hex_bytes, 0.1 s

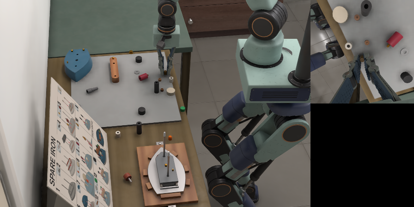R 45 1172 1514, 0 100 0, -100 0 -1, 11. Base. Camera 1988, 0 66 75, 100 -1 0

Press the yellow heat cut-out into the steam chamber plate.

86A7F9791800800800FF8800800800
